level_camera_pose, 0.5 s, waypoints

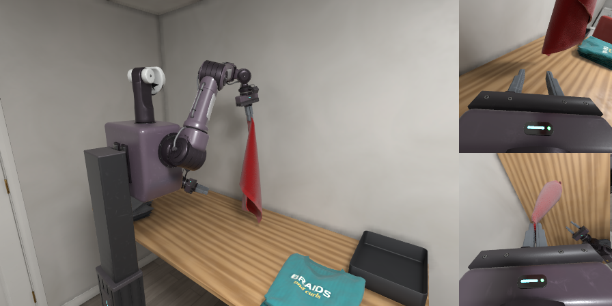R 104 119 1217, 18 98 13, -82 22 -52, 3. L -141 558 1317, 94 34 -2, -3 0 -100, 44. Base. Camera 779, 0 24 97, 100 0 0
R526530554518598513418522448003 L465639579594534498497500400044 B500500500

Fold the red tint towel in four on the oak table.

R526530554514598516407519467001
